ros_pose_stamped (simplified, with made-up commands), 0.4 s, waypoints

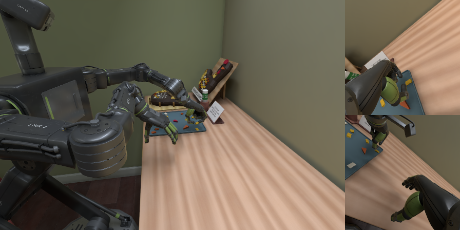R 400 70 87, -1 0 -100, 98 20 -1, 88, tips 15 -5 124, 21 98 125, 4 98 126, -12 99 122, -28 99 105. L 537 300 40, -1 1 -100, -94 -34 0, 9, tips 18 -30 106, 18 -64 108, 6 -43 74, -10 -40 66, -22 -39 59. Base. Camera 538 -524 461, -13 90 -41, 99 13 -4
right_pose: {position: {x: 0.4004, y: 0.0703, z: 0.0870}, orientation: {x: -0.633, y: -0.774, z: 0.003, w: 0.002}}
right_gripper: {position: 0.0882}
right_thumb: {thumb_x: 0.0148, thumb_y: -0.0048, thumb_z: 0.1242}
right_index: {index_x: 0.0209, index_y: 0.0984, index_z: 0.1254}
right_middle: {middle_x: 0.0041, middle_y: 0.0985, middle_z: 0.1258}
right_ring: {ring_x: -0.0124, ring_y: 0.0989, ring_z: 0.1217}
right_little: {little_x: -0.0282, little_y: 0.0992, little_z: 0.1051}
left_pose: {position: {x: 0.5373, y: 0.2998, z: 0.0398}, orientation: {x: -0.819, y: 0.574, z: 0.007, w: 0.002}}
left_gripper: {position: 0.0091}
left_thumb: {thumb_x: 0.0178, thumb_y: -0.0297, thumb_z: 0.1062}
left_index: {index_x: 0.0176, index_y: -0.0644, index_z: 0.1078}
left_middle: {middle_x: 0.0062, middle_y: -0.0432, middle_z: 0.0740}
left_ring: {ring_x: -0.0101, ring_y: -0.0397, ring_z: 0.0659}
left_little: {little_x: -0.0216, little_y: -0.0394, little_z: 0.0594}
base: {forward: 0.0000, left: 0.0000, turn_left: 0.000}

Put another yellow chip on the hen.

right_pose: {position: {x: 0.4006, y: 0.0704, z: 0.0869}, orientation: {x: -0.633, y: -0.774, z: 0.003, w: 0.002}}
right_thumb: {thumb_x: 0.0149, thumb_y: -0.0050, thumb_z: 0.1242}
right_index: {index_x: 0.0209, index_y: 0.0980, index_z: 0.1252}
right_middle: {middle_x: 0.0041, middle_y: 0.0992, middle_z: 0.1253}
right_ring: {ring_x: -0.0125, ring_y: 0.0987, ring_z: 0.1217}
right_little: {little_x: -0.0282, little_y: 0.1001, little_z: 0.1050}
left_pose: {position: {x: 0.5407, y: 0.3008, z: 0.0011}, orientation: {x: -0.810, y: 0.586, z: 0.007, w: 0.002}}
left_gripper: {position: 0.0092}
left_index: {index_x: 0.0176, index_y: -0.0639, index_z: 0.1076}
left_middle: {middle_x: 0.0066, middle_y: -0.0434, middle_z: 0.0740}
left_ring: {ring_x: -0.0103, ring_y: -0.0399, ring_z: 0.0653}
left_little: {little_x: -0.0213, little_y: -0.0395, little_z: 0.0595}
base: {forward: 0.0000, left: -0.0001, turn_left: 0.000}
